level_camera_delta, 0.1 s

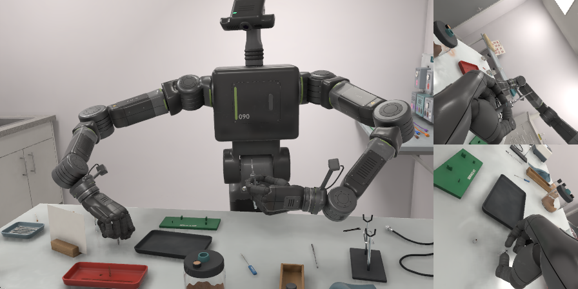R -282 489 956, 6 100 -2, 93 -6 -37, 4, tips 18 33 106, 18 61 108, 6 44 75, -10 40 66, -21 39 60. L 69 325 939, -70 -21 68, 70 -2 72, 0, tips 19 -36 106, 19 -55 108, 7 -45 62, -11 -43 55, -23 -42 51. Base. Camera 502, -1 24 97, 100 4 0

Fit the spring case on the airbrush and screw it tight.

R500500500500500500497t500501500i501495500m500500501r500500500l500500500 L500500500t502481489i505520482m500500499r500500500l501500499
